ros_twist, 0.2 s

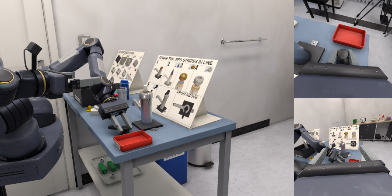R 299 -282 260, 80 60 -7, 60 -80 -5, 110. L 431 -147 29, 33 -69 -65, -90 -44 0, 35. Base. Camera 320 -995 377, 23 94 -26, 97 -24 -4

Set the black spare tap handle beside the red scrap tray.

right_twist: {linear: {x: 0.000, y: 0.000, z: 0.000}, angular: {x: 0.00, y: 0.00, z: 0.00}}
right_gripper: {position: 0.110}
left_twist: {linear: {x: 0.000, y: -0.002, z: -0.044}, angular: {x: 0.00, y: 0.00, z: 0.00}}
left_gripper: {position: 0.000}
cmd_vel: {linear: {x: 0.000, y: 0.000}, angular: {z: 0.00}}
